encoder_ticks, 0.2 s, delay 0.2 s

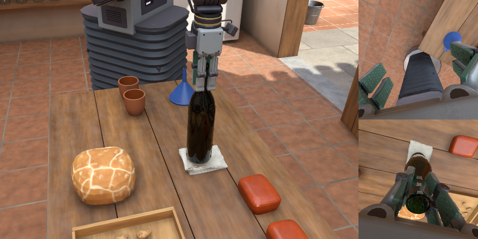R joints 116 -2 108 60 -121 -89 -95, 627 -585 267, -1 -1 -100, 66 -75 0, 24. L joints 123 8 -93 78 -59 98 -109, 501 -89 378, 0 0 -100, 0 -100 0, 112. Torso joints 255. Camera 962 -1334 703, -39 73 -56, 88 48 1
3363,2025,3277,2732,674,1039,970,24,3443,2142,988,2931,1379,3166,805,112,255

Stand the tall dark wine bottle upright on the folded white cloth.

3354,2019,3279,2741,681,1048,968,12,3444,2142,988,2932,1379,3166,805,112,255
